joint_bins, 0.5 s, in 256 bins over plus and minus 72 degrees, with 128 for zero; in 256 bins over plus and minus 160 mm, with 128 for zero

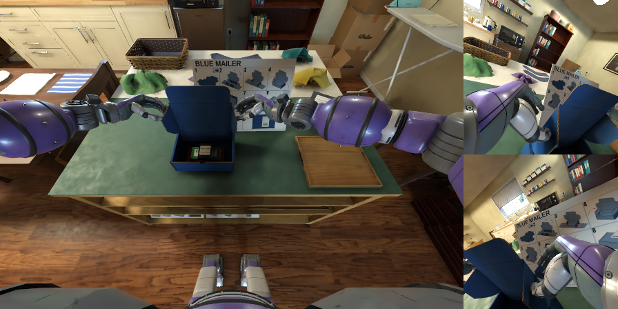R joints 81 45 -96 93 48 -4 97, 537 -26 184, -1 87 -50, 100 1 -1, 38, tips 15 21 124, 21 73 125, 4 74 125, -12 73 122. L joints 81 64 -96 76 -5 32 146, 536 251 184, 0 -87 -50, -100 0 0, 37, tips 15 -21 125, 21 -73 125, 4 -73 125, -13 -74 121. Torso joints 516. Base. Head 0 57. Camera 102 0 578, 54 0 -84, 0 -100 0

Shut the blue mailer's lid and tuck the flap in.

125 119 135 125 129 119 128 100 128 128 128 128 128 128 128 128 128 128 128 128 133 124 124 133 125 119 135 100 128 128 127 128 128 128 128 128 128 128 128 128 128 128 128 128 128 128
